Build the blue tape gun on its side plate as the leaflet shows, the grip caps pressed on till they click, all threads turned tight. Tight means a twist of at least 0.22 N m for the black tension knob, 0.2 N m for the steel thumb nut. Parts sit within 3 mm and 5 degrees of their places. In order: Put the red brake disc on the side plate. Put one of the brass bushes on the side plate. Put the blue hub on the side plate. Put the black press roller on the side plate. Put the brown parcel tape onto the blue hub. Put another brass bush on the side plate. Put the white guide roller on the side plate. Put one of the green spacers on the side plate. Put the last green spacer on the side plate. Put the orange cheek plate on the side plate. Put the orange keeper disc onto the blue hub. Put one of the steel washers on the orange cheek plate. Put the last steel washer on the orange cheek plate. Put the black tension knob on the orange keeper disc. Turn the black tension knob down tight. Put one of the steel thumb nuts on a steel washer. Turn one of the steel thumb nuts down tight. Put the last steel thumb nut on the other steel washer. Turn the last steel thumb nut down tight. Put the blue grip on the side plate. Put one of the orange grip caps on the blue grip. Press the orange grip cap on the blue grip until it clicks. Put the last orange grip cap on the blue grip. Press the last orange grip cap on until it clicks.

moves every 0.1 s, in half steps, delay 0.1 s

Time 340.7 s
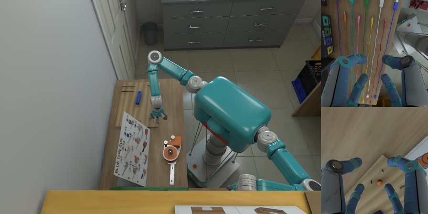C556 R477843457500600499401500511062t500462623i538500623m500537624r463500623e477763523 L579796311501600500421500562040t500527623i527500623m500473623r473500623e649759305

R440506592501470502500
R439506591501470502500
R439504591500468500500
R439504591500468500500
R437506592500468500500
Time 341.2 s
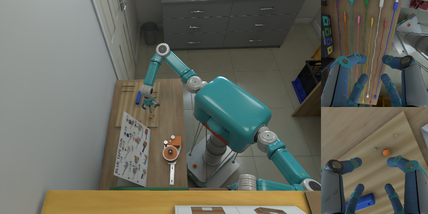C556 R460845482500600499402500482062t500462623i538500623m500537624r463500623e491762539 L579796311501600500421500562040t500527623i527500623m500473623r473500623e649759305

R437506592500468500500
R439506591501470502500
R442506587501470502500
R447508580500472500500
R457514568500476500500
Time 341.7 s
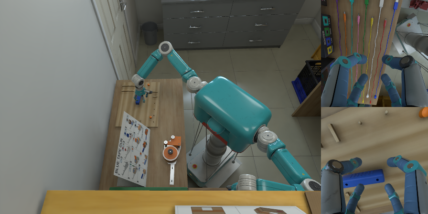C556 R443847506500600499410500456062t500462623i538500623m500537624r463500623e497761543 L579796311501600500421500562040t500527623i527500623m500473623r473500623e649759305

R465520554501480502500
R476526535501484502500
R488528520500488500500
R495516507
R499504503
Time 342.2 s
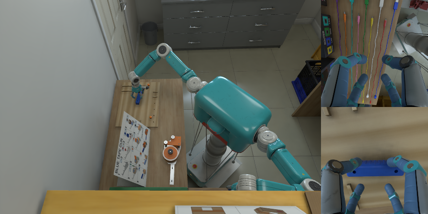C556 R436854517501600500418500443062t500462623i538500623m500537624r463500623e493763541 L579796311501600500421500562040t500527623i527500623m500473623r473500623e649759305

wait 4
R500498500
hold
hold
R502498499
hold
hold
R499504498500498500500
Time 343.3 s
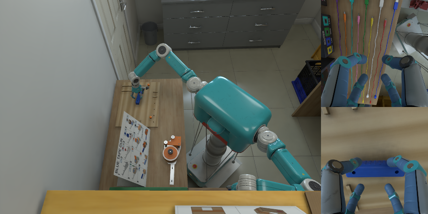C556 R436854516500600500418500443062t500462623i538500623m500537624r463500623e493763541 L579796311501600500421500562040t500527623i527500623m500473623r473500623e649759305

R499510498500496500500
R499518498
R500520500
R502520499
R501514502
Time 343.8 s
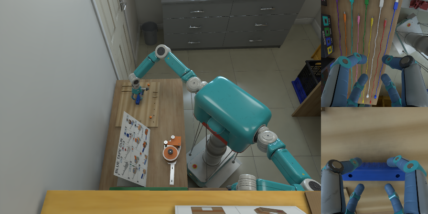C556 R436858516500600500419500442062t500462623i538500623m500537624r463500623e491764539 L579796311501600500421500562040t500527623i527500623m500473623r473500623e649759305

R501506502
hold
R502498499
hold
R500498500t500504500i496500500m500495500r505500500
Ri495500500m500494500
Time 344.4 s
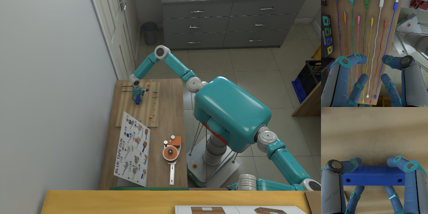C556 R436860516500600500419500442062t500462623i538500623m500537624r463500623e490764539 L579796311501600500421500562040t500527623i527500623m500473623r473500623e649759305

Rt500505500r505500500
Rt500505500i495500500m500494500r505500500
Rt500505500i495500500m500494500r505500500
Rt500504500i495500500m500494500r505500500
Rt500504500i495500500m500494500r506500500
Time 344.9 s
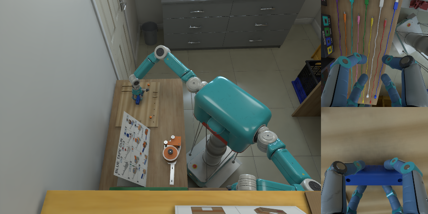C556 R436860516500600500419500442046t500470623i531500623m500529624r470500623e490765539 L579796311501600500421500562040t500527623i527500623m500473623r473500623e649759305

Rt500504500i495500500m500494500r505500500
Rt500505500i499500500m500499499r506500500
Rt500505498i492500497m500490496r509500497
Rt500511495i483500493m500481491r517500492
Rt500515493i476500489m500475488r523500488
Rm500477489r522500489
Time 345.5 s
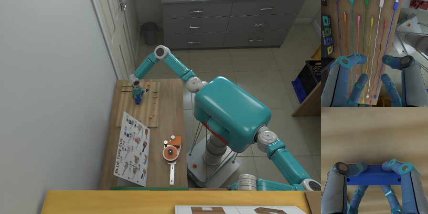C556 R436860516500600500419500442037t500473622i527500622m500524623r475500623e490765539 L579796311501600500421500562040t500527623i527500623m500473623r473500623e649759305

Rm500478490r521500490
R501498502500498500500
hold
R500492500500502500500
R500474500
R502452499
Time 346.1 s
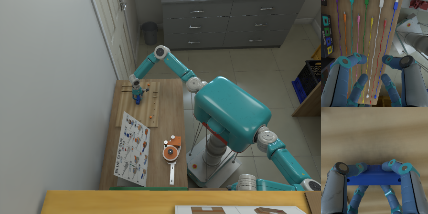C556 R436860516501600500419500442037t500474622i527500622m500524622r476500623e490764539 L579796311501600500421500562040t500527623i527500623m500473623r473500623e649759305

R503428496
R505414488500498500500
R516416462
R528428433500498500500
R535452412
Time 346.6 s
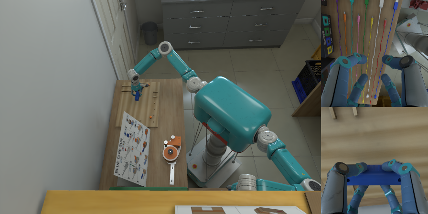C556 R437842512500600500419500441037t500474622i527500622m500524622r476500623e497761543 L579796311501600500421500562040t500527623i527500623m500473623r473500623e649759305

R539474403500498500500
R541488397
R543496396
R544498398500498500500
R543498396
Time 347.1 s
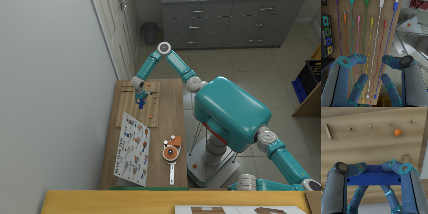C556 R448835486500600500420500440037t500474622i527500622m500524622r476500623e492761539 L579796311501600500421500562040t500527623i527500623m500473623r473500623e649759305

R543496396500498500500
R543496396e447506442
R543498396499498498500
R543496396
R544498398500498500500
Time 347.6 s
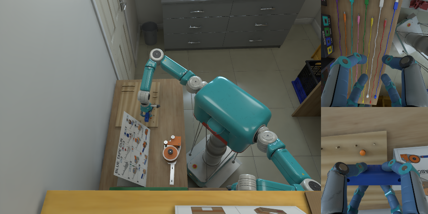C556 R459835457500600500421500439037t500474622i527500622m500524622r476500623e478763525 L579796311501600500421500562040t500527623i527500623m500473623r473500623e649759305

R543498396m501479490
R541496397m501479490
R543496396498498501500m501479490
R541496397m501479490e475504396
R543498396500498500500t500514494m501479490e483502389
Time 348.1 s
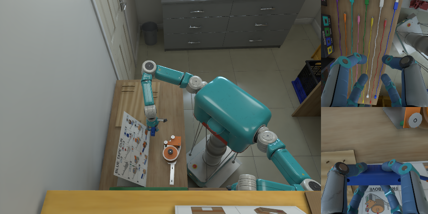C556 R471835429500600500422500438037t500474622i526500622m500524622r476500623e466766500 L579796311501600500421500562040t500527623i527500623m500473623r473500623e649759305

R542498399500498500500m501479490
R542498399m502479490
R543496396498498501500m502479490
R543496396m502479490
R544496398500498500500m502479490e526506394
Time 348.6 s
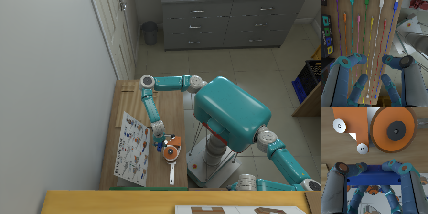C556 R482835401500600500423500436037t500474622i526500622m500524622r476500623e465768469 L579796311501600500421501562040t500527623i527500623m500473623r473500623e649759305

R542496399m502479490e534504396
R543496396498498501500m502479490e542506399
R541500397m502479490
R540512404498498501500m502479490
R535524416m502479491
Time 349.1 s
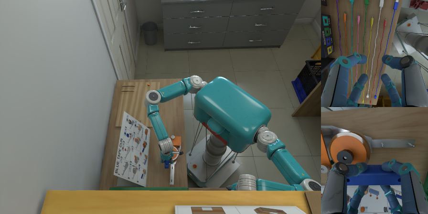C556 R494835372500600501424501435037t500474622i526500622m500524622r476500623e475771441 L579796311501600500421500562040t500527623i527500623m500473623r473500623e649759305

R526542441498498501500m502479491
R515552465m502479491
R508548485m502479490
R503538494m502479490
R502520499m502479490
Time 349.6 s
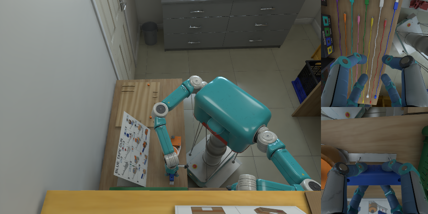C556 R500847358500600500425500434037t500474622i526500622m500524623r476500623e484780427 L579796311501600500421500562040t500527623i527500623m500473623r473500623e649759305

Rm502479490
R501496502m502479490
Rm502479490
Rm502479490
Rm502479490
R501498502m502479491
R501502502m502479491
R499506503500502500500m503479491
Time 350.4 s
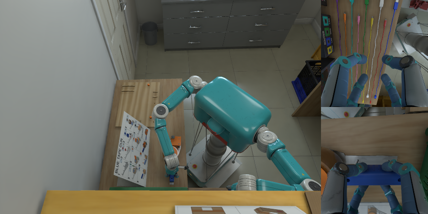C556 R500850358500600500425500434037t500474622i526500622m500524623r476500623e485782427 L579796311501600500421500562040t500527623i527500623m500473623r473500623e649759305

R501506502m503479490
R501504502i478499490m503479490r521499490
R501504502i478499490m503479490r521499490
R501504502i478499490m503479490r521499490
Ri478499490m503479490r521499490
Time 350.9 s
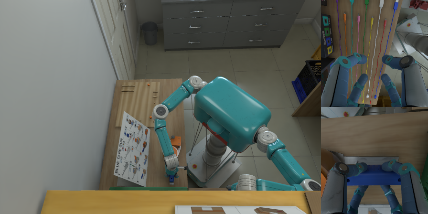C556 R499852358500600500424500435037t500474622i526500622m500524623r476500622e485783427 L579796311501600500421500562040t500527623i527500623m500473623r473500623e649759305

R500500500i478499490m503479490r521499490
Ri478499490m503479490r521499490
Ri478499490m503479490r521499490
Ri478499490m503479490r521499490
Ri478499490m503479490r521499490
R501502502i478499490m503479490r521499490e502494499
R501516502i478499490m503479490r521499490
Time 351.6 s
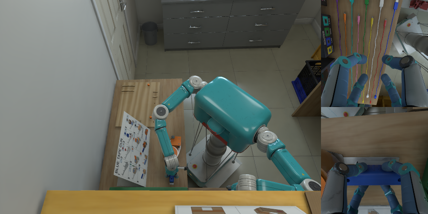C556 R499853358500600500424500435037t500474622i526500622m500524623r476500622e485784427 L579796311501600500421500562040t500527623i527500623m500473623r473500623e649759305

R501526502i478499490m503479490r521499490
R501530502i478499490m503479491r521499490
R500526500i478499490m503479491r521499490
R501520502i478499490m503479490r521499490
R503512501i478499490m503479490r521499490
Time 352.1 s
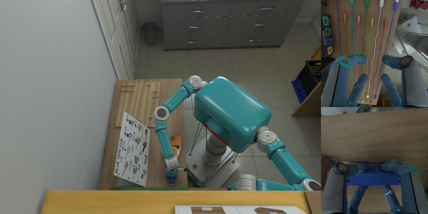C556 R499860358500600500424500435037t500474622i526500622m500524623r476500623e486787426 L579796311501600500421500562040t500527623i527500623m500473623r473500623e649759305

Ri478499490m503479490r521499490
Rm503479491r521499490
Ri478499491m503479491r521499490
Rm503479491r521499490
R501498502t500507497i488500496m502489496r511500496
R501498502500498500500t500499500i499500500m500499500r501500500
R501490502t500499500i501500500m500501500r499500500
R501480502t500498500i502500500m500502500r498500500
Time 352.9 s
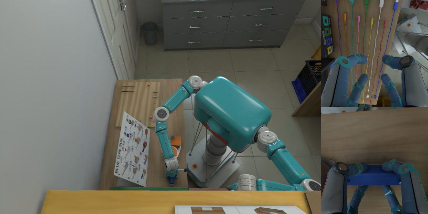C556 R499861358500600500424500435038t500473622i527500623m500525623r475500623e486788426 L579796311501600500421500562040t500527623i527500623m500473623r473500623e649759305

R500470500500502500500t500497500i503500500m500503500r497500500
R500468500t500493500i507500500m500510500r491500500
R502474499t500492501i508500500m500511500r490500500
Rt500495501i505500500m500507500r493500500
R501496502r497500500
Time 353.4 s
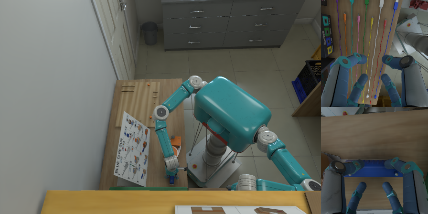C556 R499856358500600500424500435054t500466623i534500623m500533623r467500623e485785427 L579796311501600500421500562040t500527623i527500623m500473623r473500623e649759305

hold
hold
hold
R500476504t500505500i496500500m500495500r504500500
R498452510t500513500i488500500m500487500r512500500
R494436528500498500500t500513500r512500500
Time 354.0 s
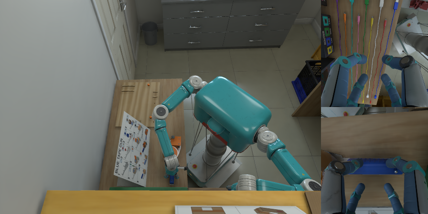C556 R499852358500600500424500435054t500466623i534500623m500534623r466500623e485784427 L579796311501600500421500562040t500527623i527500623m500473623r473500623e649759305

R490434550t500506500i489500500m500494500r511500500e464452544
R485448578500498500500t500504500i495500500m500495500r506500500e452454568
R479466597t500503499i498500499m500497499r502500499e447466584
R475482608502498499500t500508497i492500497m500489496r509500496e448478595
R476492610t500501500i499500500m500498500r501500500e456480597
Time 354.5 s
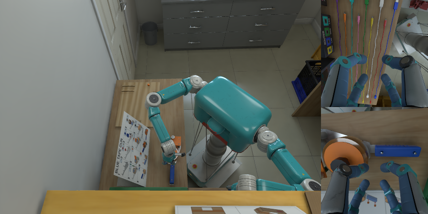C556 R495840377500600499425499434031t500478623i523500623m500523623r478500623e474773442 L579796311501600500421500562040t500527623i527500623m500473623r473500623e649759305

R479496610502498499500i500500501
R477498611
R476498610500498500500
R476496610500496500500m500501500
R478496609
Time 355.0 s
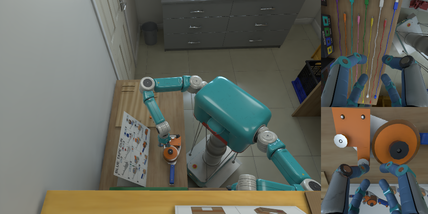C556 R488840406500600499426499432029t500479623i522500623m500521623r479500623e465769470 L579796311501600500421500562040t500527623i527500623m500473623r473500623e649759305

R476498610502498499500
R476498610
R476498610500498500500e525484613
R478498609500498500500
R477496607
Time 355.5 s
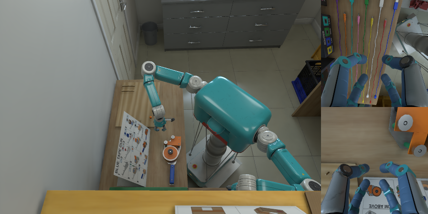C556 R481840436500600499428499431030t500479623i522500623m500522623r479500623e467766501 L579796311501600500421500562040t500527623i527500623m500473623r473500623e649759305

R475498608502498499500
R476498610
R478496609500498500500
R476496610500498500500
R475498608500498500500
